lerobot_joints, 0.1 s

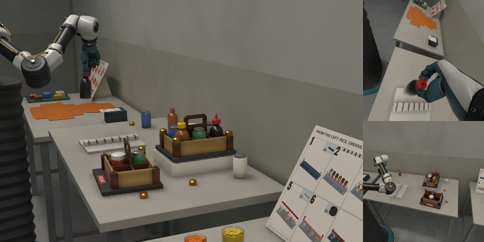R joints 22 60 126 94 -98 -12, 368 -295 1159, -16 -5 -99, 51 85 -13, 23, tips 15 26 124, 24 64 126, 6 64 125, -9 40 62, -19 36 58. Torso joints 457. Base. Camera -455 -2311 1431, 53 82 -23, 83 -55 -2
{"j1.pos": 22.0, "j2.pos": 60.3, "j3.pos": 126.1, "j4.pos": 94.1, "j5.pos": -98.3, "j6.pos": -12.0, "grip.pos": 24, "thumb_x.pos": 14.8, "thumb_y.pos": 26.5, "thumb_z.pos": 124.2, "index_x.pos": 23.9, "index_y.pos": 64.0, "index_z.pos": 125.5, "middle_x.pos": 6.1, "middle_y.pos": 64.5, "middle_z.pos": 124.5, "ring_x.pos": -9.4, "ring_y.pos": 40.5, "ring_z.pos": 61.9, "little_x.pos": -19.3, "little_y.pos": 36.0, "little_z.pos": 58.2, "t1.pos": 457.0, "forward.pos": 0.0, "left.pos": 0.0, "turn_left.pos": 0.0}

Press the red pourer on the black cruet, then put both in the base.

{"j1.pos": 22.2, "j2.pos": 63.7, "j3.pos": 119.9, "j4.pos": 87.2, "j5.pos": -97.3, "j6.pos": -2.2, "grip.pos": 8, "thumb_x.pos": 16.2, "thumb_y.pos": 46.9, "thumb_z.pos": 118.2, "index_x.pos": 21.8, "index_y.pos": 53.1, "index_z.pos": 122.4, "middle_x.pos": 5.9, "middle_y.pos": 55.3, "middle_z.pos": 121.1, "ring_x.pos": -9.6, "ring_y.pos": 40.6, "ring_z.pos": 61.6, "little_x.pos": -18.7, "little_y.pos": 36.0, "little_z.pos": 58.4, "t1.pos": 457.0, "forward.pos": -0.1, "left.pos": 0.2, "turn_left.pos": 0.0}
